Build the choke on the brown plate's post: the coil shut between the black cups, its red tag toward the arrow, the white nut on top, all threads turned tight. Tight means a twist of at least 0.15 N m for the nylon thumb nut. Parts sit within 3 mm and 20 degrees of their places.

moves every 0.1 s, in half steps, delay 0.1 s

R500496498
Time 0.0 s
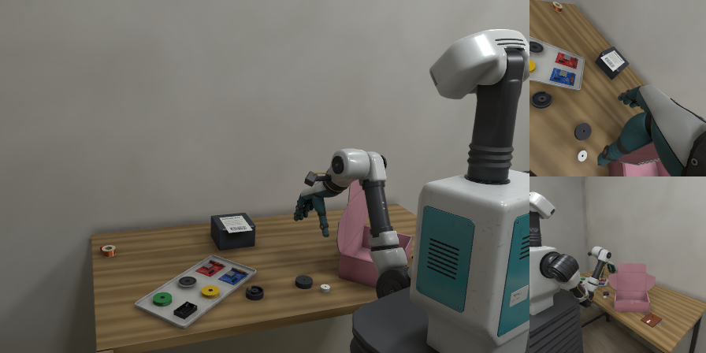C519 R539637545501600500444500583096t515488623i521606624m504606625r487607622l472604602e589650491

hold
Ri501500500r500489501l500498501
R499498496i502500500m501500500r500458494l502476507
Rm502500500r502436467l506446496
Rm502500500r503448447l507438468
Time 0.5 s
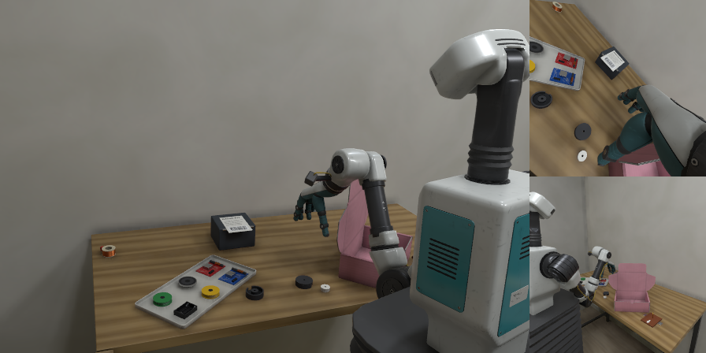C519 R539637545501600500444500583096t515488623i523605624m505606625r488564614l474578609e589650491

Ri501500500r502475456l504461454
Rl502488462
hold
Rr500501495l501501494
R499490496l500500498
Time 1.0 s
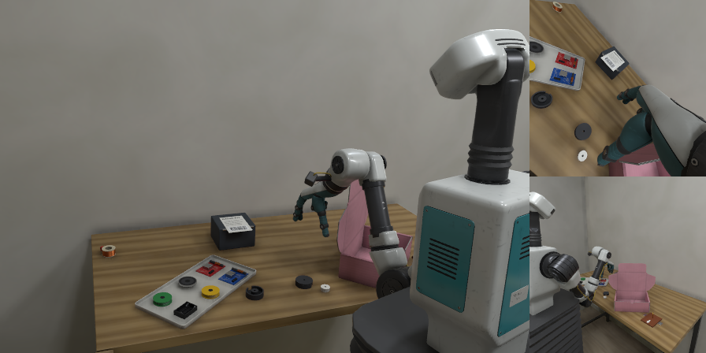C519 R539637545501600500444500583096t515488623i524605624m506606625r490539570l479539561e589650491

R499474496e500478500
R499456496e504460499
R499446496e505446497
R499456496e509452494
R500472498e509466494
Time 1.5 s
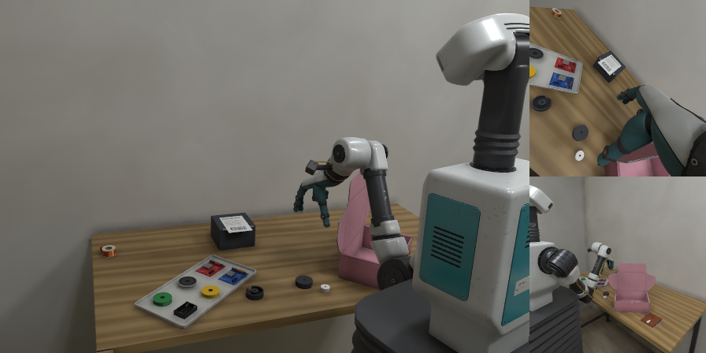C519 R539628545501600501444500583096t515488623i524605624m506606625r490540566l478539560e589641491

R500490498
R500500498
hold
hold
hold
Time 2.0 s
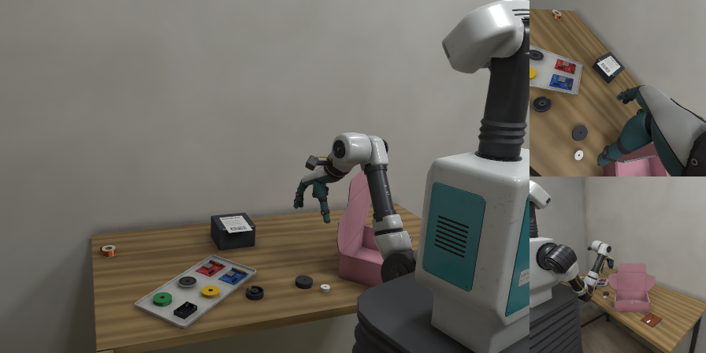C519 R539627545501600500444500583096t515488623i524605624m506606625r490540566l478539560e590639491

hold
B498500507
B495501522
B490501539
B487501553
B484502562
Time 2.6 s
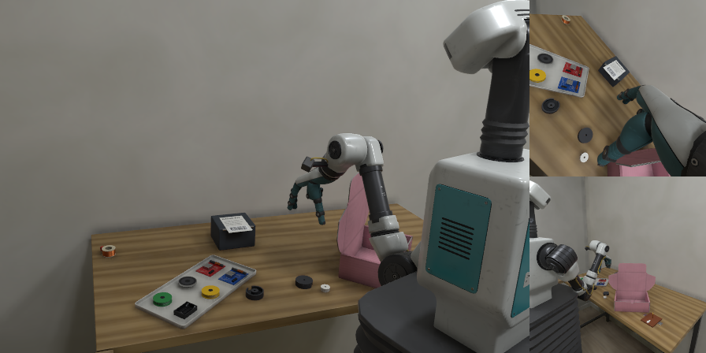C519 R532627538501600500438500578096t515488623i524605624m506606625r490540566l478539560e586639486

B483502567
B484502565
B487501556
B489501544
B493500527
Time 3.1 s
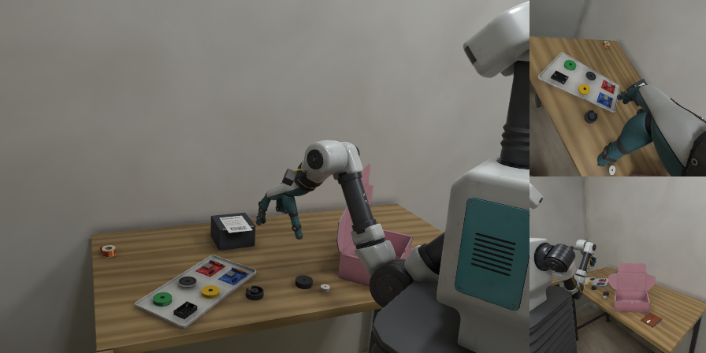C519 R514627513500600501422500562096t515488623i524605624m506606625r490540566l478539560e579639476

B498500510
hold
hold
hold
hold
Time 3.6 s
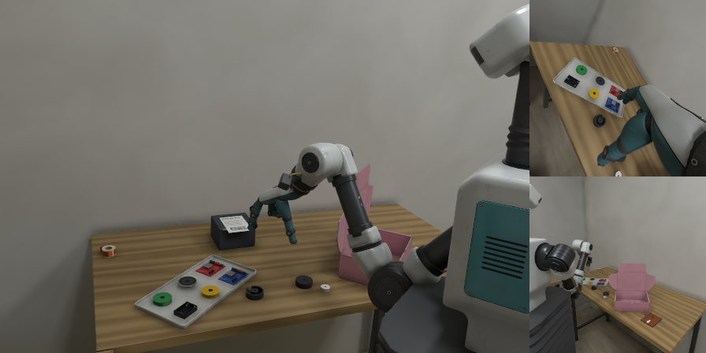C519 R512627510500600500420500560096t515488623i524605624m506606625r490540566l478539560e578639475

hold
hold
hold
hold
R500496498
R499496502504500499500
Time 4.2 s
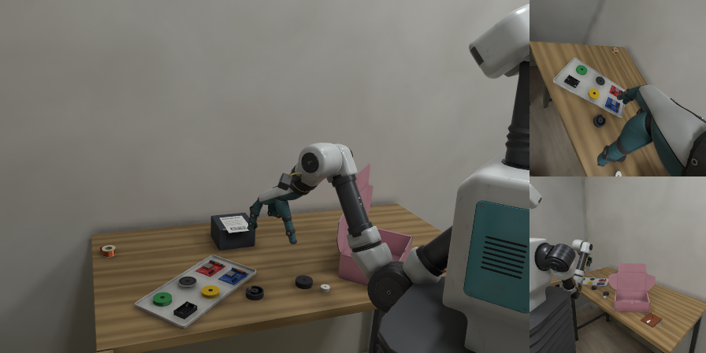C519 R512627509500600500420500560096t515488623i524605624m506606625r490540566l478539560e578639475

R497494511508500498500
R493490520512500499500
R487488532518500498500
R486484543524500496500
R484480551530500495500
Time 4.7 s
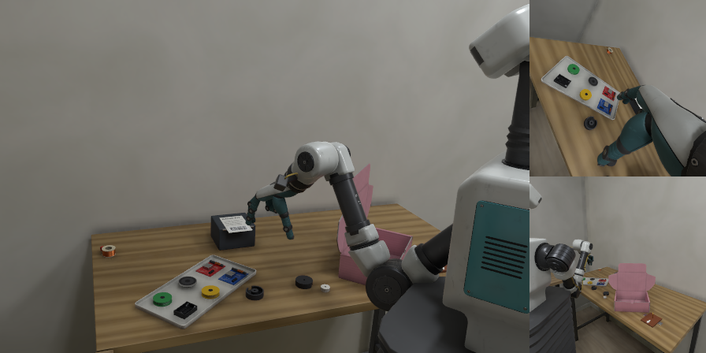C519 R510625517503599512420495559096t515488623i524605624m506606625r490540566l478539560e577638476

R485476559535500492500
R485470567540498488500
R485462576546498485500
R489454581551500481500
R492446584556500476500
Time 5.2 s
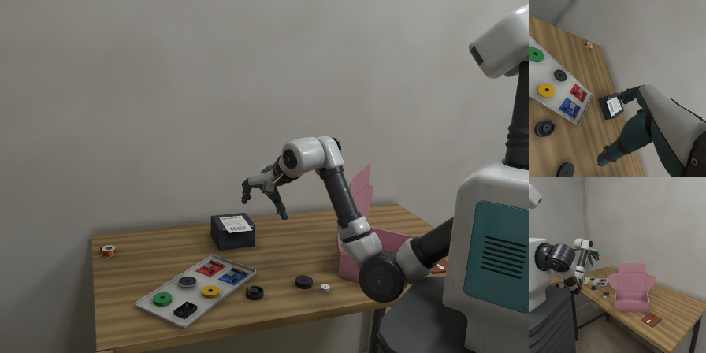C519 R507617536513589545418484555096t515488623i524605624m506606625r490540566l478539560e573634478

R494434588560500469500
R496420587563500464500
R500406584568502457500
R501392580572504450500
R500378570575506443500
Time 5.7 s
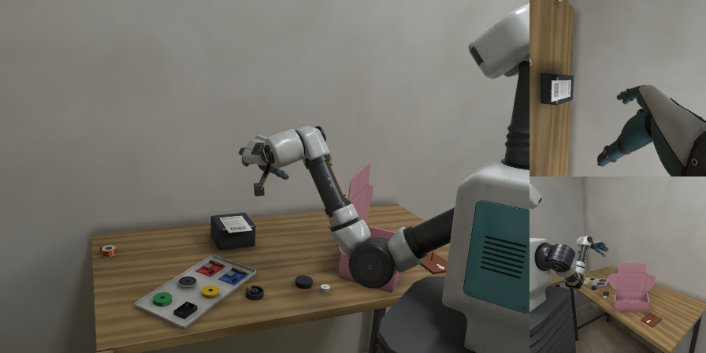C519 R507596559536545581413485547096t515488623i524605624m506606625r490540566l478539560e567627482

R497364556577508436500
R493352541580510429500
R487344524580514423500
R479336505581520417500
R465336484582524414500
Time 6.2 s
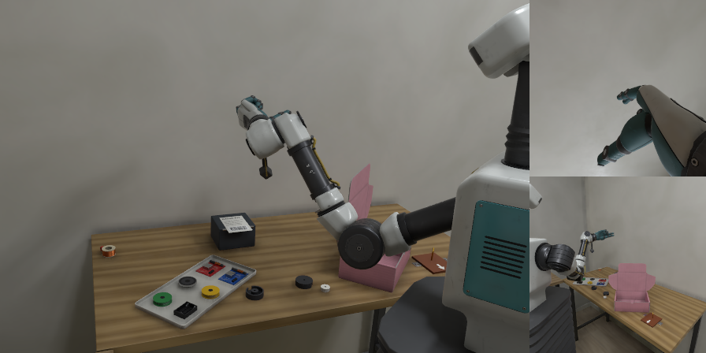C519 R505557569547461579416507553096t515488623i524605624m506606625r490540566l478539560e560617485

R450340465583528410500
R435350446585532407500
R421362431586536405500
R408382417586540405500
R396404410589544407500
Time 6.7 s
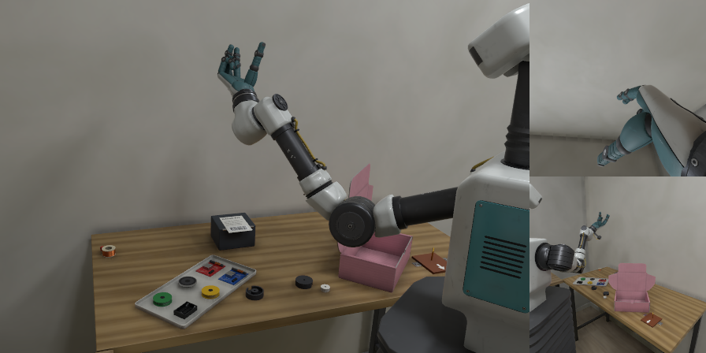C519 R487520554502402517446514583096t515488623i524605624m506606625r490540566l478539560e555605487

R387432408589544409500
R383458409591546408500
R386484419591546410500
R390508428592546412500
R400530442592542414500
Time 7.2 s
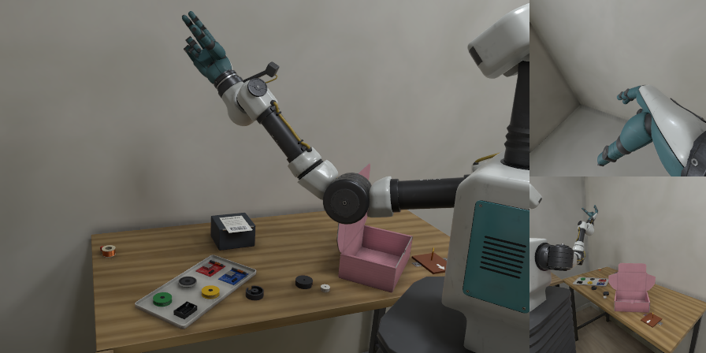C519 R456513532429439464478470593096t515488623i524605624m506606625r490540566l478539560e551592488

R413548455591540418500
R429560472590536421500
R447566486586534422500
R465570500584530422500
R482570512579526425500
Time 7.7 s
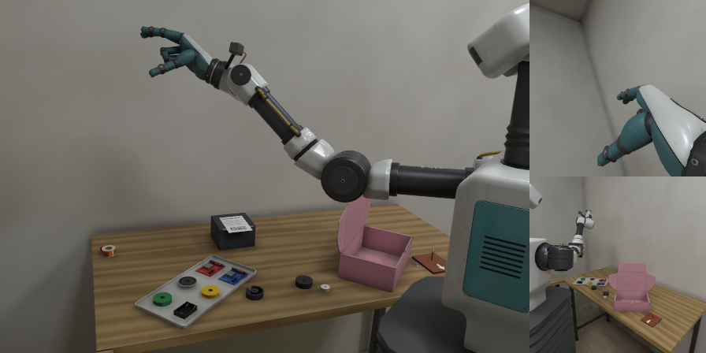C519 R438532527406525477466428560096t515488623i524605624m506606625r490540566l478539560e549580488

R499566523573524429500
R513558530568520432500
R526548533562518434500
R538540536559516436500
R543530535551514440500
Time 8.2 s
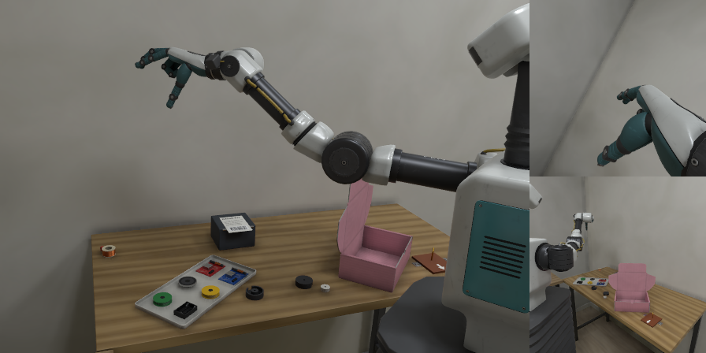C519 R443549537437574521430433527096t515488623i524605624m506606625r490540566l478539560e549571488

R547522532544514444500
R548514528539512449500
R549510525534510455500
R546504522529508460500
R541498517523508466500
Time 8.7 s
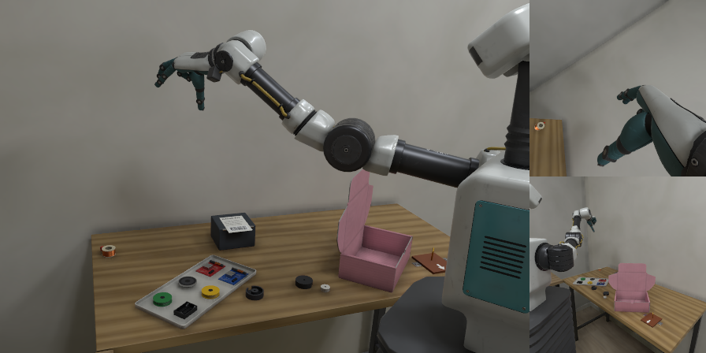C519 R455553546473582551410460516096t515488623i524605624m506606625r490540566l478539560e549565487

R536498512518506471500
R529496507513504478500
R520496505511504485500
R513496501506502490500
hold
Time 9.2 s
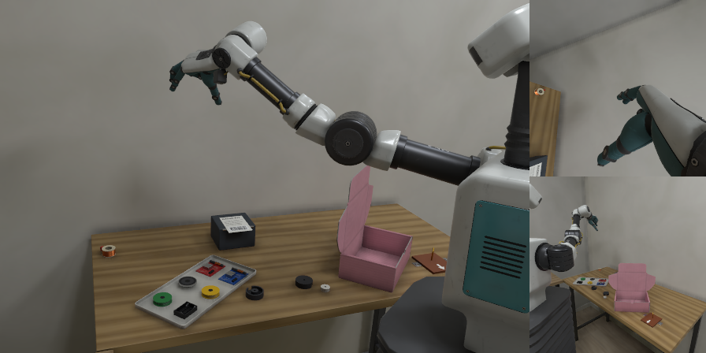C519 R462553549490579561405475516096t515488623i524605624m506606625r490540566l478539560e550562487

hold
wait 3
R503494495
R502492493
R502494493
hold
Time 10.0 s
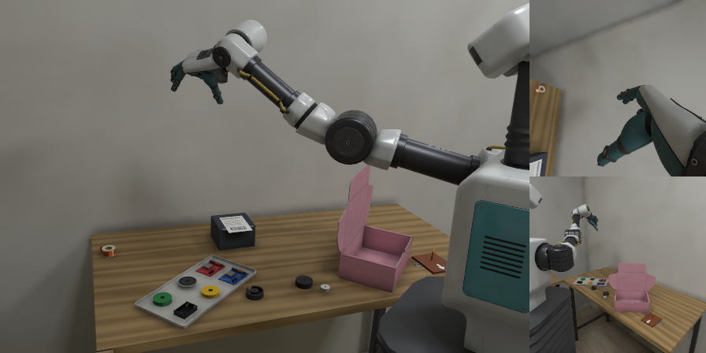C519 R462553549490579560404476516096t515488623i524605624m506606625r490540566l478539560e550561487

hold
hold
R507508494500496500500t500506501i500491501m500493500
R512524491496492499500t500512501i500485501m500488500
R521552487491484498500t500513501i500486501m500488500
R529570485487478497500t500513500i500489500m500488500
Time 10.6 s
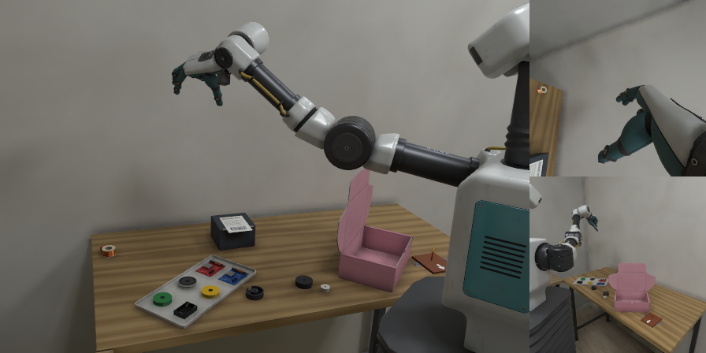C519 R464556548488580559404476513084t515496624i524594626m506598625r490540566l478539560e549570487

R537586483485472496500t500511500i500496500m500488500
R539590482484470494500t500506500i500497500m500495500
R540594480484470494500t500504500i500497500m500495500
R538596480484470492500t500508500i500496500r500500499l501500499
R538596480486470491500t500502500i500498500l501500500
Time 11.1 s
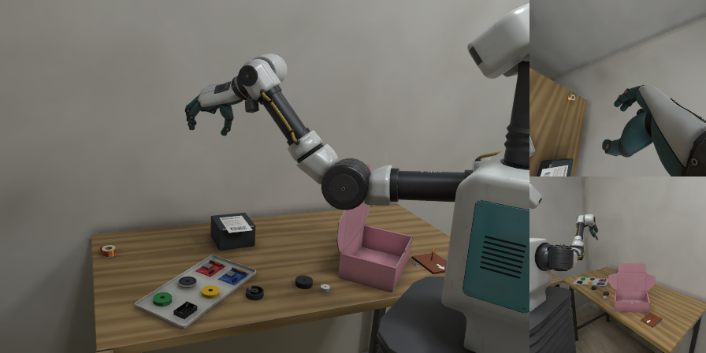C519 R472578544479587544402480493062t515508624i524585626m506586625r490540566l478539560e552594490

R538596480486470491500t500509500i500496500m500495500l500500499
R537594481485470489500t500497500i500500499m501500500l500500501
R537596481485468489500t500497500i500501500m500501500
R537596481487468489500i500502500m500502500
R537596481487470489500
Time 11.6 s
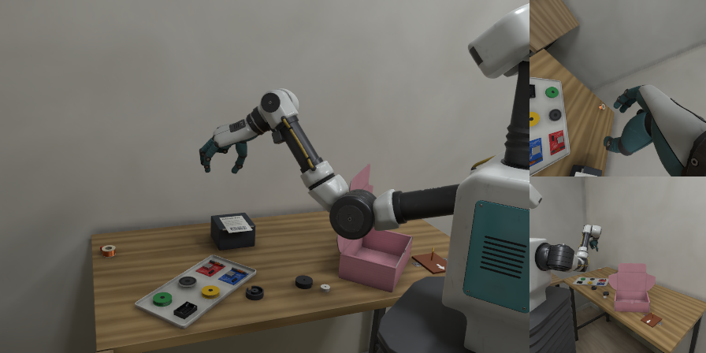C519 R481603539477593528406486469058t515511624i524584625m506584625r490540566l479539560e560610493

R537594481487470487500
R536594479488470486500
R534594479488470486500
R536596479490468486500
R537596481490468484500
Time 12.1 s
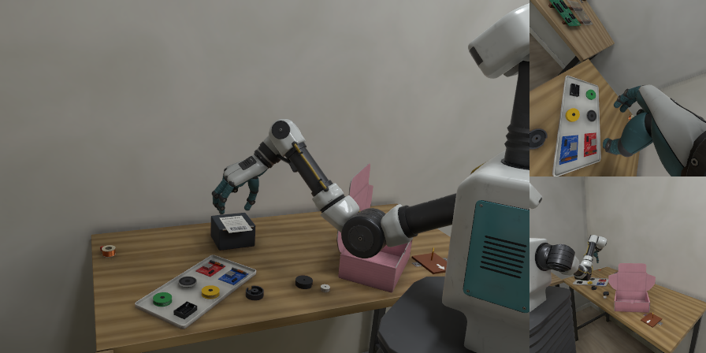C519 R490627534482598513415491447059t515510624i524584625m506584625r490540566l479539560e568620496

R537596481492470483500
R534596479492470483500
R532594480492470485500
R532590480494470485500
R531580482495474487500
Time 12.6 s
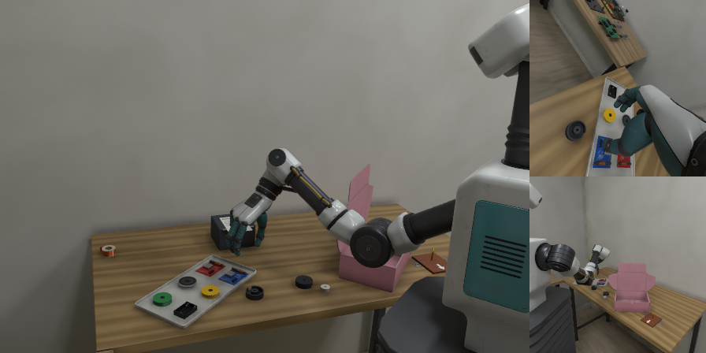C519 R499652530493600502432497427059t515510624i524584625m506584625r490540566l479539560e572625497

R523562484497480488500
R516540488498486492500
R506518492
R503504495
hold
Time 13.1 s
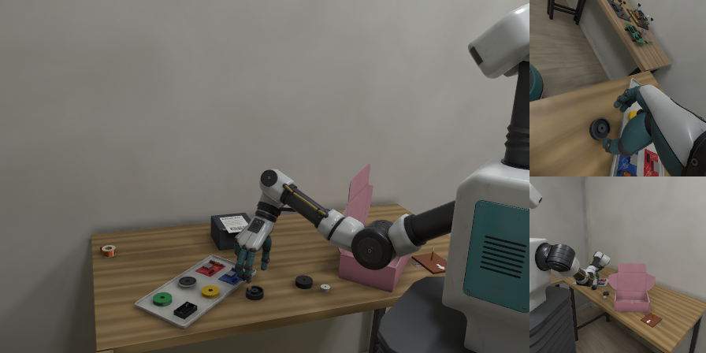C519 R503664527500600500442500419059t515510624i524584625m506584625r490540566l479539560e573626497

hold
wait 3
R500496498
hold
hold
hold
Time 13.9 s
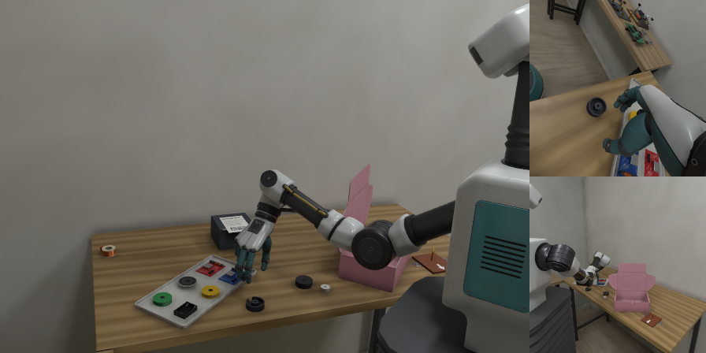C519 R503664527500600500442500419059t515510624i524584625m506584625r490540566l479539560e573626497

R501496485
R502498473
R503498452
R504498439
R504498441
R504496458
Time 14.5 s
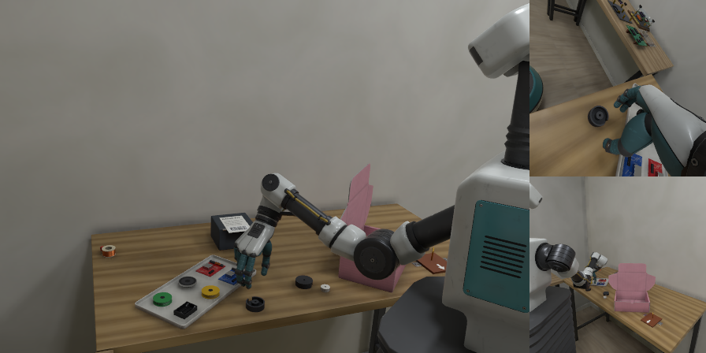C519 R504664518500600500441500419059t515510624i524584625m506584625r490540566l479539560e573631488

R503496479
hold
R500498498
hold
hold
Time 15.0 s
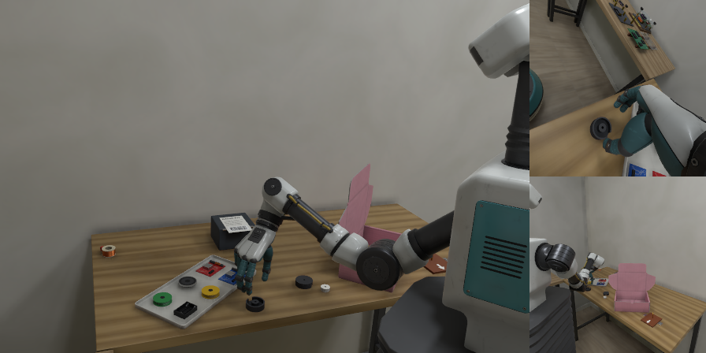C519 R504664514500600500441500419059t515510624i524584625m506584625r490540566l479539560e573632486

R501506496
R501518496
R501536496
R500546498
R500548498
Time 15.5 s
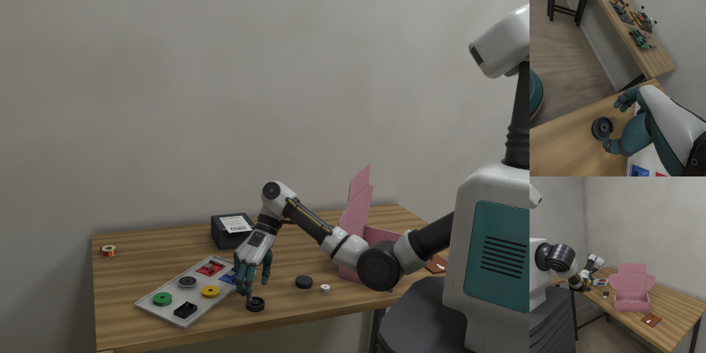C519 R504669514500600500442500419059t515510624i524584625m506584625r490540566l479539560e574633486

R500540498
R501528498
R501518498
hold
hold
